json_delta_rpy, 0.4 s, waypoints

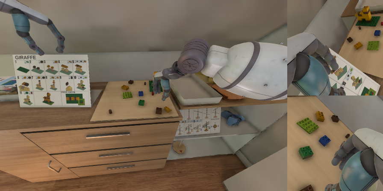R 695 15 945, 1 1 -100, 80 59 1, 46, tips 21 25 153, 30 91 154, 6 91 155. L 618 500 1165, -2 0 -100, -91 42 1, 46, tips 22 -25 153, 29 -91 154, 5 -91 154. Base. Camera 262 18 1248, 79 16 -59, 20 -98 0

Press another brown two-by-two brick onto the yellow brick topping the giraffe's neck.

{"right": {"position": {"x": -42.3, "y": -8.8, "z": -15.4}, "rotation": {"roll": 0.0, "pitch": 0.3, "yaw": -25.7}, "grip": 0.39, "thumb": {"thumb_x": -0.3, "thumb_y": -0.4, "thumb_z": 0.0}, "index": {"index_x": 0.0, "index_y": -0.3, "index_z": 0.0}, "middle": {"middle_x": 0.0, "middle_y": 0.1, "middle_z": 0.0}}, "left": {"position": {"x": 0.0, "y": -0.1, "z": 0.0}, "thumb": {"thumb_x": 0.0, "thumb_y": -0.1, "thumb_z": 0.0}, "index": {"index_x": -0.1, "index_y": -0.5, "index_z": 0.0}, "middle": {"middle_x": 0.0, "middle_y": -0.1, "middle_z": 0.0}}, "base": {"forward": 0.1, "left": 0.0, "turn_left": 0.0}}
